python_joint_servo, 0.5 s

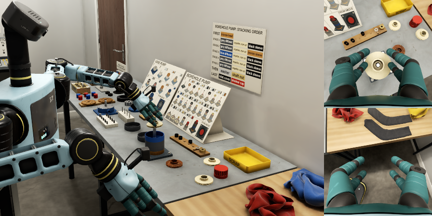R joints 84 96 -75 127 -93 57 -76, 476 -329 240, 60 22 -77, 34 -94 0, 56, tips 19 -36 131, 19 36 131, -19 36 131, -19 -36 131. L joints 83 116 -90 127 -108 45 -64, 423 483 171, 64 8 -76, 12 -99 0, 35, tips 19 26 131, 19 -25 131, -19 -33 132, -19 33 132. Torso joints 698. Base. Camera 549 -1050 708, -6 95 -30, 100 7 0
right.servo_j([1.458, 1.673, -1.312, 2.217, -1.627, 0.999, -1.327])
right.gripper.move(0.056)
right.move_thumb(0.019, -0.036, 0.131)
right.move_index(0.019, 0.036, 0.131)
right.move_middle(-0.019, 0.036, 0.131)
right.move_ring(-0.019, -0.036, 0.131)
left.servo_j([1.446, 2.017, -1.572, 2.209, -1.886, 0.788, -1.121])
left.gripper.move(0.035)
left.move_thumb(0.019, 0.026, 0.131)
left.move_index(0.019, -0.025, 0.131)
left.move_middle(-0.019, -0.033, 0.132)
left.move_ring(-0.019, 0.033, 0.132)
torso.move(0.698)
base.move(0.000, 0.000, 0.000)

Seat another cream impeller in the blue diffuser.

right.gripper.move(0.057)
right.move_thumb(0.019, -0.037, 0.131)
right.move_index(0.019, 0.037, 0.131)
right.move_middle(-0.019, 0.037, 0.131)
left.servo_j([1.424, 1.983, -1.708, 2.181, -2.028, 0.667, -1.040])
left.gripper.move(0.036)
left.move_index(0.019, -0.026, 0.131)
left.move_middle(-0.019, 0.011, 0.113)
left.move_ring(-0.019, -0.011, 0.113)
